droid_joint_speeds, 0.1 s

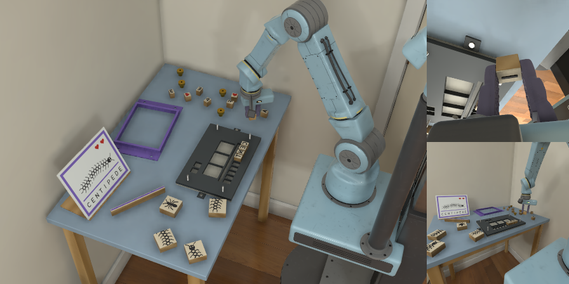R joints 16 30 -7 124 -1 31 19, 446 -150 80, 0 0 -100, -82 -57 0, 23. Torso joints 461. Base. Camera 34 1140 1331, 27 -64 -72, -92 -39 0

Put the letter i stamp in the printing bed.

[-0.94, -0.10, -0.30, 0.28, 0.44, -0.14, 1.31, 1.00, 0.000, 0.000, 0.000, 0.00]
